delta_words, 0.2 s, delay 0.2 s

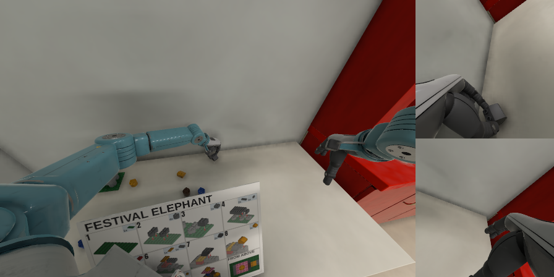R 344 326 263, 0 100 0, 40 0 92, 96, tips 15 -12 123, 21 106 124, 4 106 125. L 31 558 515, 0 100 0, -72 0 -70, 14, tips 15 -26 124, 15 -67 125, 7 -44 66. Base. Camera 586, 0 65 76, 100 0 0

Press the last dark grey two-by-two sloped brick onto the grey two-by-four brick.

R right 0 L left 75 up 19 near 24 cw 6 close 14t502483495i503517495m500500498 B500500500
